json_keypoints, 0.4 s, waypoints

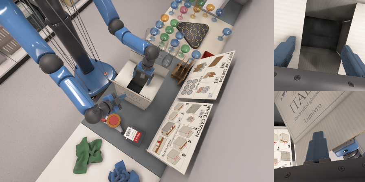R 704 -28 387, -8 79 -61, -91 18 36, 0. L 677 144 333, 8 -27 -96, -95 -31 1, 94. Base. Camera 878 -148 1105, -19 26 -94, 66 75 7
{"right": {"points": [713.4, -123.0, 459.7, 713.0, -30.1, 383.1, 694.7, -26.4, 390.3]}, "left": {"points": [667.5, 175.6, 448.2, 622.8, 126.2, 333.3, 731.2, 161.4, 332.4]}, "base": [0.0, 0.0, 0.000]}

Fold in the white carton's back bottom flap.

{"right": {"points": [700.4, -71.6, 472.5, 700.0, 21.7, 396.4, 681.5, 25.5, 403.8]}, "left": {"points": [668.8, 176.5, 446.1, 624.4, 127.0, 331.1, 732.8, 162.5, 330.5]}, "base": [0.0, -0.1, 0.000]}
